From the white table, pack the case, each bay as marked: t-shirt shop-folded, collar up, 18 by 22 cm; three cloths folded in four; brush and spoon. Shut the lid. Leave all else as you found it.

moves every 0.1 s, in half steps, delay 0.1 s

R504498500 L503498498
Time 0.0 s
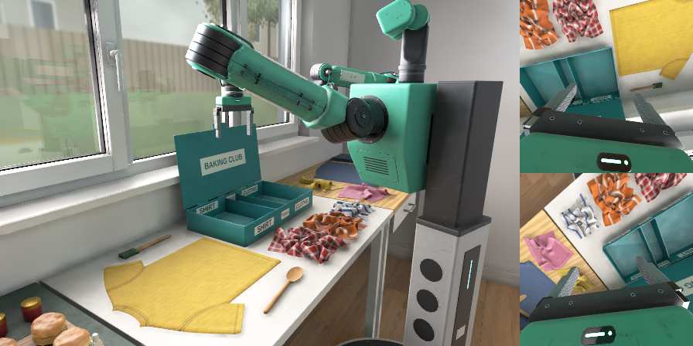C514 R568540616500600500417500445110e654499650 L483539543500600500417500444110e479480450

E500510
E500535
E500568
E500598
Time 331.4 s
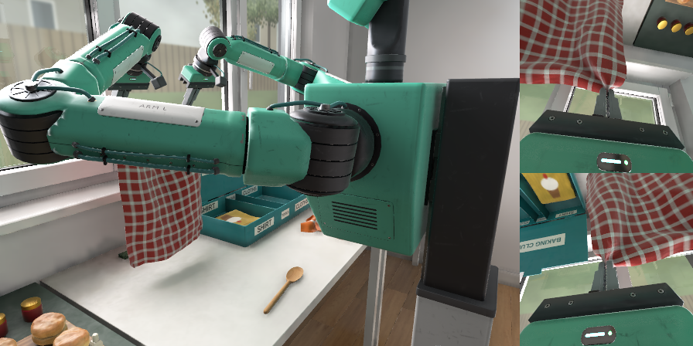C514 R446514526452581535442501419003e546493559 L410514475452581535442501418003e426511373

hold
hold
hold
hold
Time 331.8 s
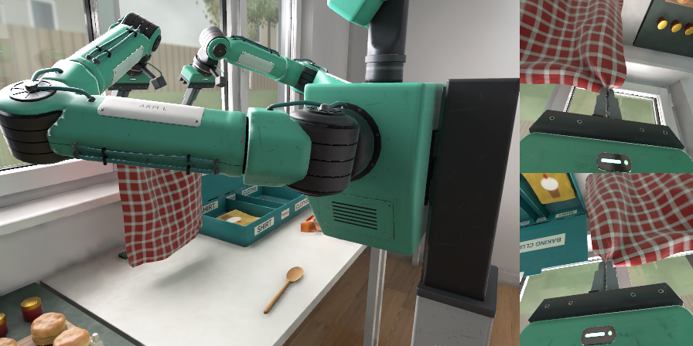C514 R446514526452581535442501419003e546493559 L410514475452581535442501418003e426511373

hold
hold
hold
hold
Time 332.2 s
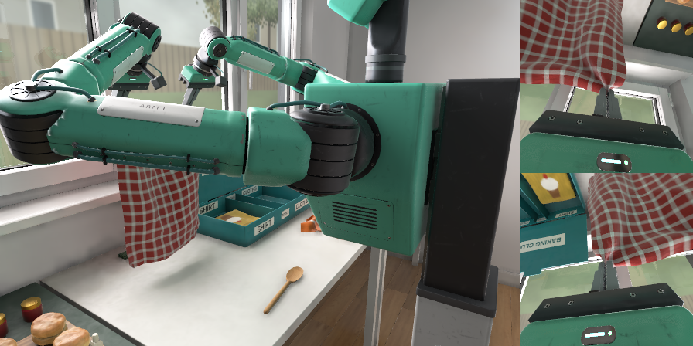C514 R446514526452581535442501419003e546493559 L410514475452581535442501418003e426511373

hold
hold
hold
hold
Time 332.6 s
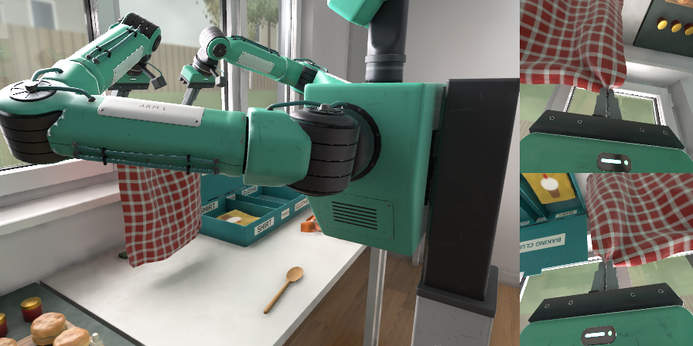C514 R446514526452581535442501419003e546493559 L410514475452581535442501418003e426511373

hold
hold
hold
hold
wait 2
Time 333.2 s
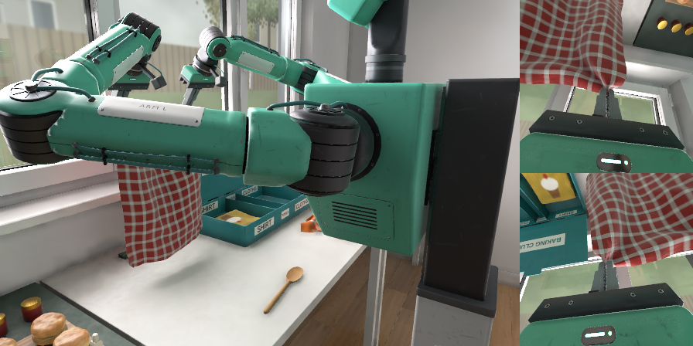C514 R446514526452581535442501419003e546493559 L410514475452581535442501418003e426511373

hold
hold
hold
R496498505 L495498503
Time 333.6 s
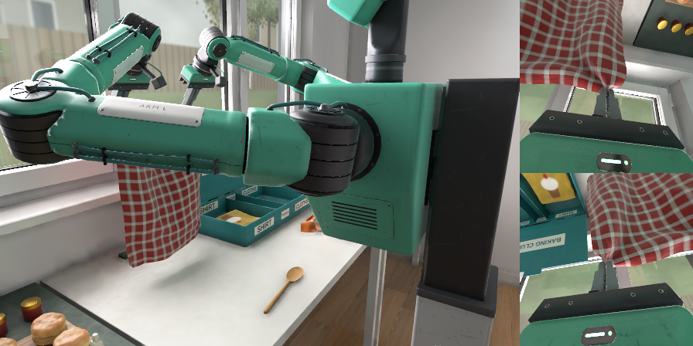C514 R446514526452581535442501419003e546493559 L410514475452581535442501418003e426511373

R490500510 L489498508
R483500514 L482500513
R478500518501498502500 L477500516
R472500522 L472500520500500503500
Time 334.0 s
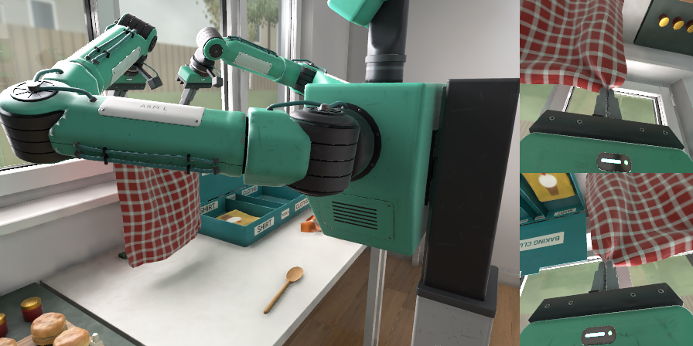C514 R442514529452581534442501418003e545494559 L406514478452581535442501418003e426511375

R470500526500500503500 L467500523e501496522
R466500529501500504500 L464500525
R465502530 L462500526501500502500
R465502530e478504486 L462502526502500503500
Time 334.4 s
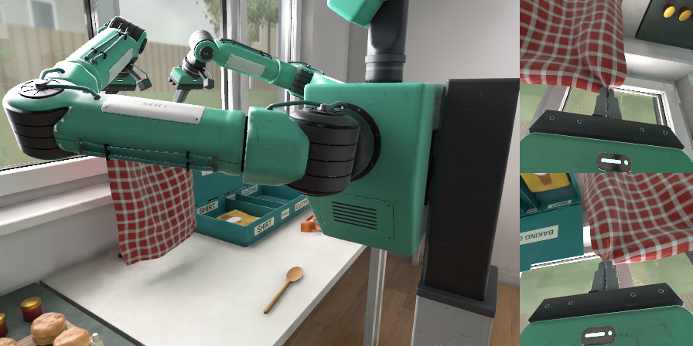C514 R434515535451580535442500418003e542495557 L397515483451580535442500418003e426510380

R465500527501500502500e481502487 L466500524
R472498522e482504488 L471498521
R479500519501500502500e486506490 L477498516501500502500
R484500516 L482500513
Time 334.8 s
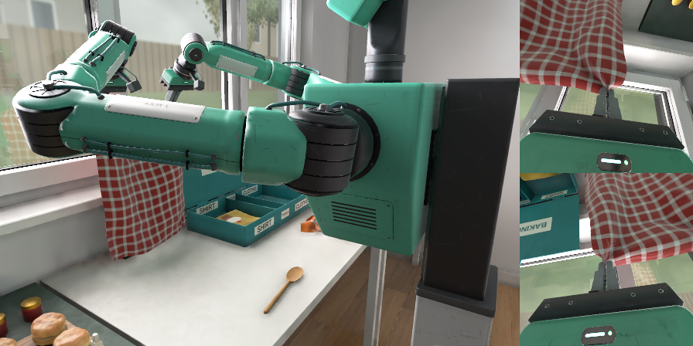C514 R427516541450579535442500418003e539496555 L390516488450579535442500418003e426511384

R488498511501500502500 L487498509
R495498506 L493498505
R501498502
hold
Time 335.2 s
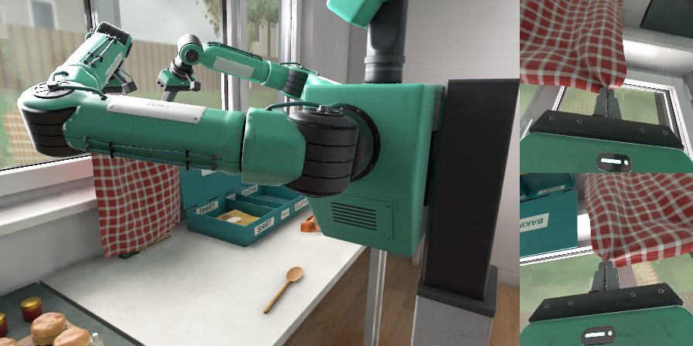C514 R425516542450579535443500418003e538496554 L388516490450579535442500418003e426511386

hold
hold
hold
R509504496 L508504494
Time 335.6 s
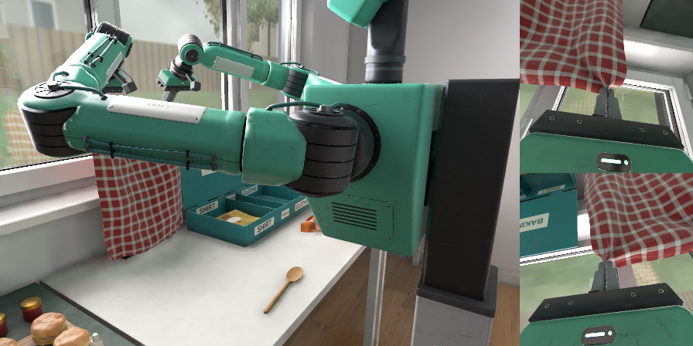C514 R425516542450579535443500418003e538496554 L388516490450579535442500418003e426511386

R518512490 L516510488
R521516488499502498500 L521514488
R524514488 L521514488499500498500
R522516487499500498500 L521516485
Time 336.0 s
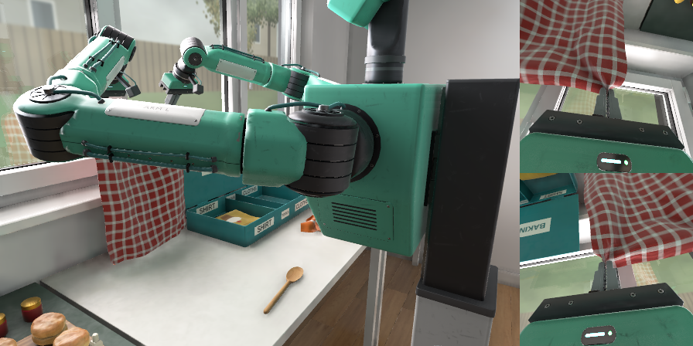C514 R428519540450579535442500419003e540497556 L391519487450579535442500419003e426513383

R524518486499500498500 L523518484497500500500
R526518484 L526520482497500500500e498508484
R529518482498500497500 L528518480498500497500e499504481
R534520479 L531518478
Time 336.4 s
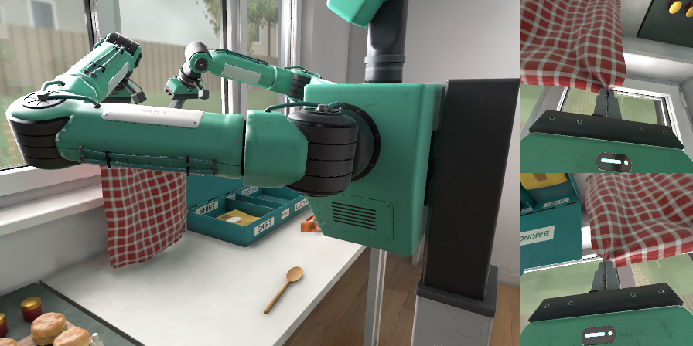C514 R433523536451580534442500419003e542499559 L396523484451580534442500419003e426514378

R536522477497500495500 L534522476497500495500
R537522476497502495500 L538522474495500493500
R539522472497500495500 L539524472495500493500
R544524469495500493500e510504508 L544524469497498495500
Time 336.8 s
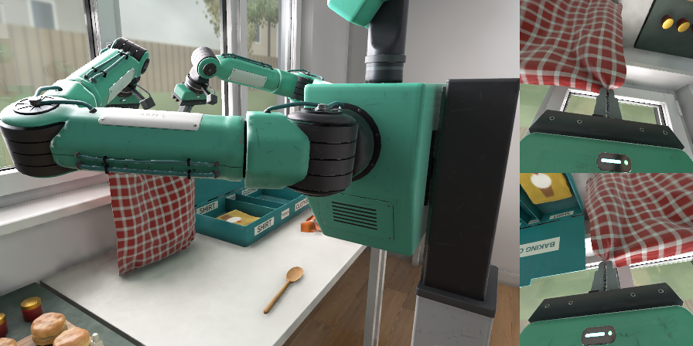C514 R440528532454582533442499419003e544501560 L403528479454583533442500419003e425516375

R549526468495500493500 L547524467497498495500
R552526466497500492500 L551526464493500493500
R553528465494500492500 L552528463493500493500
R556528461493500490500 L557528463494500492500
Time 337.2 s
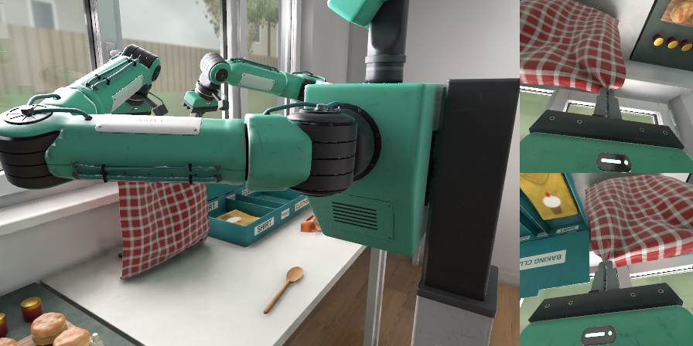C514 R450534525458585530442500418003e547502563 L413534472458586529442500418003e426519370

R557528460493500490500 L557526460493500490500e502506479
R557528460493502490500 L559526459492500489500e502506479
R558532461493502490500e506510505 L557530460493500490500e504510478
R555538464492500489500e506512505 L554538462492500489500
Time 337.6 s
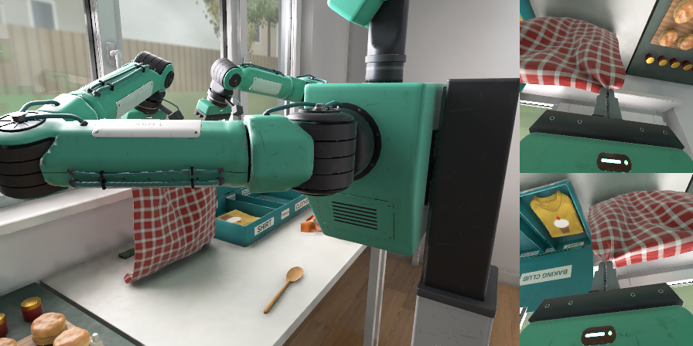C514 R463542515464590525442499419003e550505565 L426542462464590525442500418003e426522363

R549542465492500489500 L549542465491500487500
R546550468491500487500 L546548468491500487500
R543552470491500487500 L544552472492500489500
R540556474492500489500 L539556472490500490500
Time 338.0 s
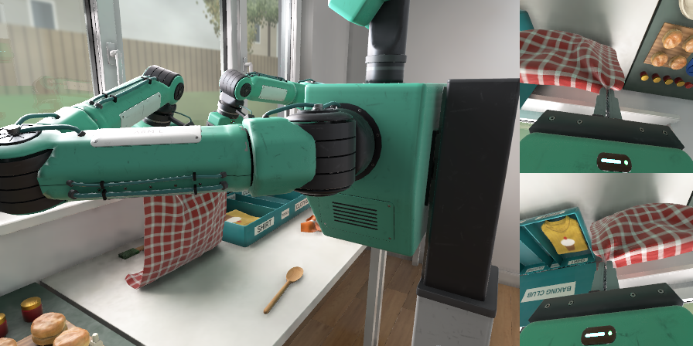C514 R473552508473594519442499419003e550510566 L436552455473594519442500418003e427526359

R539554475492500489500 L536554475490500490500
R536552477493500490500 L536552477493500490500
R532550480494500492500 L532550480494500492500
R526546482494500492500 L528546480494500492500
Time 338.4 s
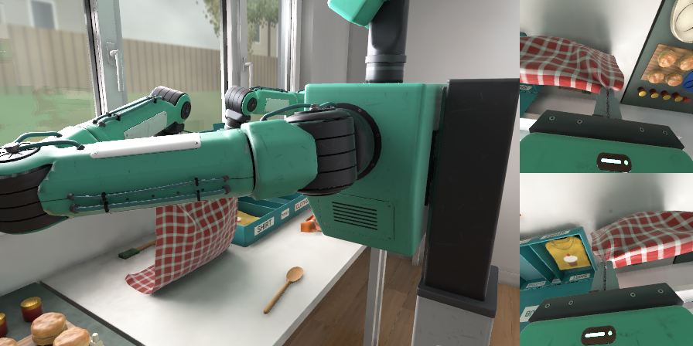C514 R480564503479597514442499419003e551517567 L443564451479597514442500418003e428532356

R525544483496500491500 L525544483494500492500
R524542486497500492500e498520501 L523542484495500493500e503512490
R522540487497500495500e501520502 L521538485497500495500
R521536488497500495500e504520502 L520534486497500495500
